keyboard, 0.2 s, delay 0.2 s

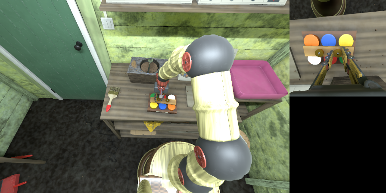R 110 830 466, 0 100 0, -100 0 7, 30. Base. Head 2 60. Camera 1719, 0 86 50, 100 0 0

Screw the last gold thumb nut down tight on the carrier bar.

> e23 x14
